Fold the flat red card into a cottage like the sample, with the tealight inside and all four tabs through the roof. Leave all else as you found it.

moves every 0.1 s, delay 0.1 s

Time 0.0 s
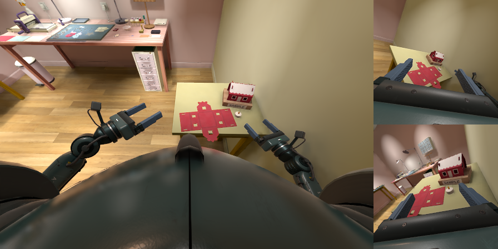C556 R583615335463508593592519535110e594598210 L472582326573507568566465433110e392588225

hold
B500501498
B501503494
B501507489
B502510483
B503514477
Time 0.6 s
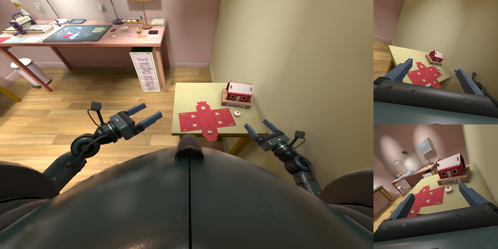C556 R583615335463508593592520535110e594598211 L472582326573507568566465433110e393588225

B503517471
B504520466
B505522461
B505525457
B506528452
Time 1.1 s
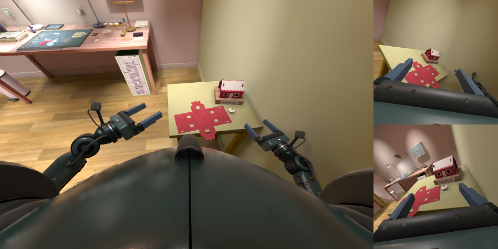C556 R583615335463508593592520535110e595598212 L472582326573507568566465433110e394588223

B506530449
B507532445
B508533441
B508535439
B508536437
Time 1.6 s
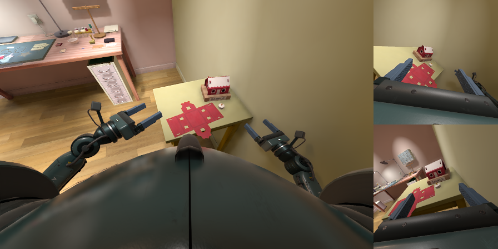C556 R583615335463508593592520535110e596598212 L472582326573507568566465433110e394588222

B509538435
B509538434
B509539433
B509539433
B509539433
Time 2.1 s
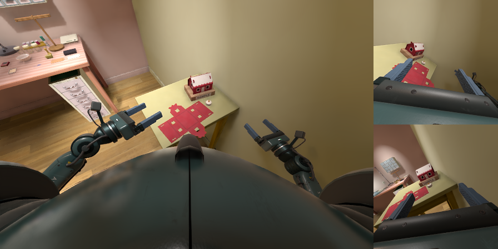C556 R583615335463508593592520535110e596598212 L472582326573507568566465433110e394588222

B509538434
B509537435
B509536436
B508535439
B507534442
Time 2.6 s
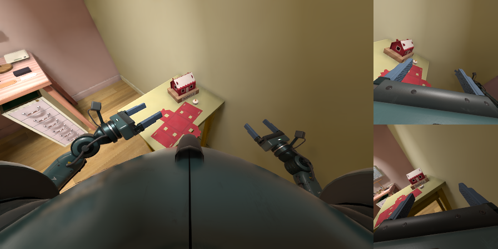C556 R583615335463508593592519535110e596598212 L472582326573507568566465433110e394588222

B507532445
B507530449
B506527453
B505525457
B504522461
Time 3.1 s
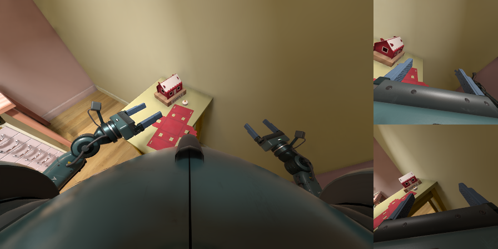C556 R583615335463508593592519535110e595598211 L472582326573507568566465433110e394588223

B504519467
B503516472
B503513478
B502510483
B501506489
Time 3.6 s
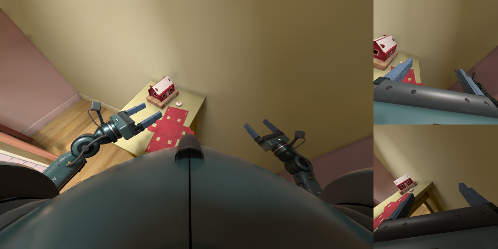C556 R583615335463508593592519535110e594598211 L472582326573507568566465433110e393588225

B500503495
hold
hold
hold
R500501500 L500501500
R500505500e500505500 L500505500e500505500
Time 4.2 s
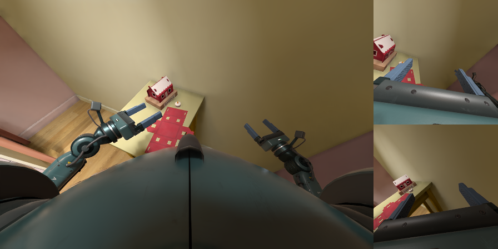C556 R583615335463508593592520535110e594598210 L472582326573507568566465433110e392588225

R500511500e500512500 L500512500e500512500
R500518500e500518500 L500518500e500518500
R500523500e498522501 L500523500e499520500
R500527500e496524501 L500527500e498520500
R500524500e498522501 L500524500e499520500
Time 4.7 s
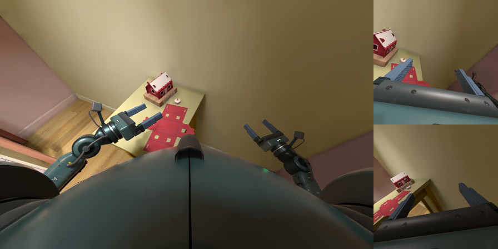C556 R583616335463508593592520535110e593597210 L472583326573507568566465433110e392586225

R500520500e500520500 L499520500e500520500
R500519500e501520500 L500519500e500521500
R500521500e500521500 L500521500e500521500
R500521500e501521500 L500521500e500521500
R500520500e501521500 L500521500e500521500
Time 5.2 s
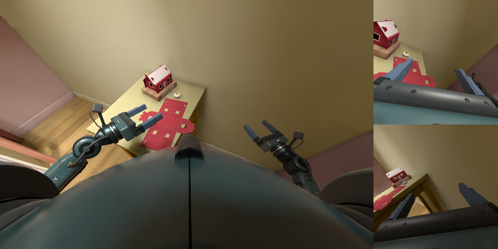C556 R583617335463508593592519535110e592597210 L472584326573507568566465433110e392586225

R500520500e501521500 L500520500e500521500
R500521500e500521500 L500521500e500521500
R500519500e502520500 L500519500e501521500
R500513500e505517499 L500513500e502521500
R500506500e504509499 L499505500e501513500
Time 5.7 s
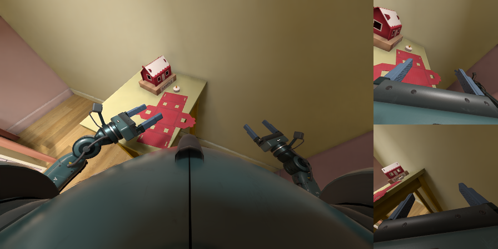C556 R583616335463508593592520535110e593597210 L472583326573507568566465433110e392586225

L500501500e500503500
Le500499500
hold
hold
hold
Re495503500
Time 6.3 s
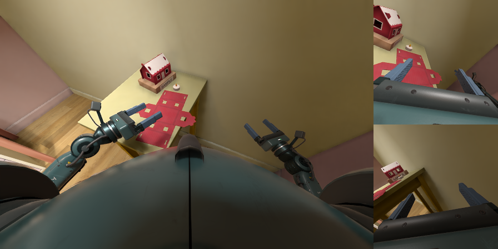C556 R583615335463508593592519535110e594598210 L472582326573507568566465433110e392588225

R500500500e489506501
R500500500500500500494e487506501 L500500500500500500494
R494499500499498498500e497501501 L500501502500503502500
R486498501497496495500e513494501 L500503504501506504500
R475496502494493492500e533485504 L499505506501509506500
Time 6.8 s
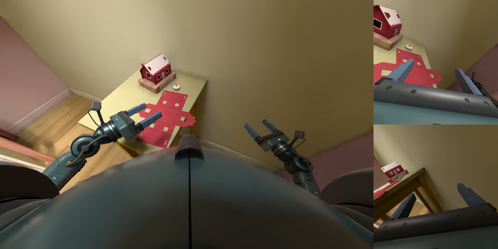C556 R582615335462509592592519536104e590599211 L472582326574508567565466432104e391587227

R468495502492490489500 L499506508502511508500
R465495501492489489500 L499506508502513509500
R465495500493489489500 L499506508502513509500
R464494499492488489500e522487526 L499507508502513509500
R464493500492488488500e500506523 L499507508502514510500
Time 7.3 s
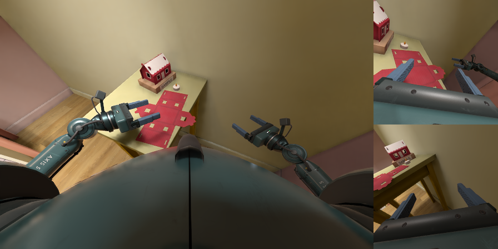C556 R565612336451528582587507549104e614586219 L472585330584517551554477419104e387584238

R465494501491489488500 L498507509502514510500
R465494501491489488500 L498507509502514510500
R464494501492488487500 L498507508502514510500
R464494500492488487500 L498507508502514510500
R465494500491488488500 L497508508501514510500
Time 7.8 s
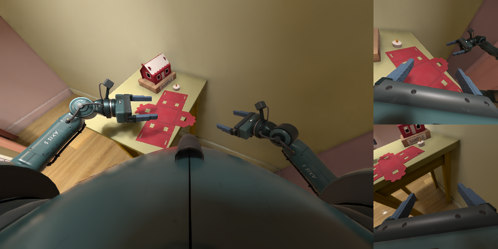C556 R545609336444552564574498567104e611592235 L471589335590532529533489406104e388583252

R465493500491488488500 L497508509502514510500
R465493500491488487500 L497507509502514510500
R465493499492488487500 L497507508502514510500
R466493500492488488500 L497507508502514510500
R466493500491488488500 L497508509502514510500
